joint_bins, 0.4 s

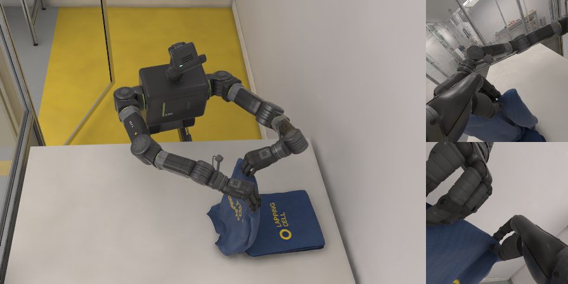R joints 106 0 -58 38 92 -41 -30, 755 98 1099, 44 44 -78, 43 67 61, 3, tips 18 35 125, 22 53 127, 9 53 128, -13 48 122, -28 49 110. L joints 113 20 -58 36 121 -102 -51, 597 125 1099, -15 -29 -95, -5 96 -29, 2, tips 15 -35 125, 21 -52 126, 1 -50 126, -12 -47 121, -27 -49 109. Torso joints 167. Base. Camera 1511 -432 2465, -59 27 -76, 32 94 8

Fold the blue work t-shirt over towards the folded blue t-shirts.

129 124 127 124 126 130 129 1 128 128 128 128 128 128 128 128 128 128 128 128 128 128 128 129 127 128 122 127 124 126 0 128 128 128 128 128 128 128 128 128 128 128 128 128 128 128 128 128 128 128
